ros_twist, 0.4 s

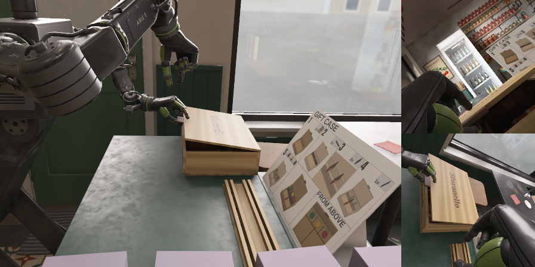R 424 -116 1171, -1 0 -100, 57 82 0, 17, tips 15 24 124, 15 69 125, 6 43 74, -10 40 66, -21 39 59. L 456 199 948, 72 -21 -66, -63 19 -75, 12, tips 15 -28 124, 15 -66 125, 6 -43 74, -10 -40 66, -22 -39 59. Base. Camera 423 -901 1347, 9 92 -38, 100 -8 4

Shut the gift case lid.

right_twist: {linear: {x: 0.000, y: 0.000, z: 0.000}, angular: {x: 0.00, y: 0.00, z: 0.00}}
right_gripper: {position: 0.017}
right_thumb: {thumb_x: 0.000, thumb_y: 0.000, thumb_z: 0.000}
right_index: {index_x: 0.000, index_y: 0.000, index_z: 0.000}
right_middle: {middle_x: 0.000, middle_y: 0.000, middle_z: 0.000}
right_ring: {ring_x: 0.000, ring_y: 0.000, ring_z: 0.000}
right_little: {little_x: 0.000, little_y: 0.000, little_z: 0.000}
left_twist: {linear: {x: -0.005, y: 0.000, z: -0.022}, angular: {x: -0.02, y: -0.06, z: 0.00}}
left_gripper: {position: 0.010}
left_thumb: {thumb_x: 0.000, thumb_y: 0.000, thumb_z: 0.000}
left_index: {index_x: 0.000, index_y: 0.000, index_z: 0.000}
left_middle: {middle_x: 0.000, middle_y: 0.000, middle_z: 0.000}
left_ring: {ring_x: 0.000, ring_y: 0.000, ring_z: 0.000}
left_little: {little_x: 0.000, little_y: 0.000, little_z: 0.000}
cmd_vel: {linear: {x: 0.000, y: 0.000}, angular: {z: 0.000}}
